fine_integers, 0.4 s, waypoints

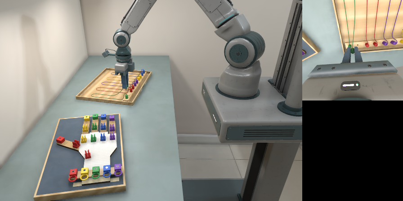R 517 -178 80, 0 -1 -100, -24 -97 1, 11. Base. Camera 389 839 569, 1 -87 -49, -100 0 -1
51660,-17770,8008,31127,-3714,77,1133,0,0,0

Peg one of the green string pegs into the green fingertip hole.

58468,-4664,11736,31331,153,96,1,2,0,4
